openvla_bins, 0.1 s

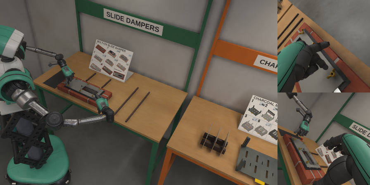R -295 91 1627, -37 18 91, -30 -95 7, 96, tips 15 -8 124, 21 102 125, 4 103 125, -13 103 121, -27 98 105. L -617 -93 2001, -8 75 66, -73 -50 48, 0, tips 51 -86 92, 15 -58 127, 6 -43 78, -10 -40 70, -22 -39 61. Base. Camera 1397, 8 -75 -66

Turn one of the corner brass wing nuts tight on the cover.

128 128 128 128 128 128 255 128 128 128 128 128 128 128 128 128 128 128 128 128 128 128 128 128 127 127 125 125 0 129 128 128 128 128 128 128 128 127 128 128 128 128 128 128 128 128 128
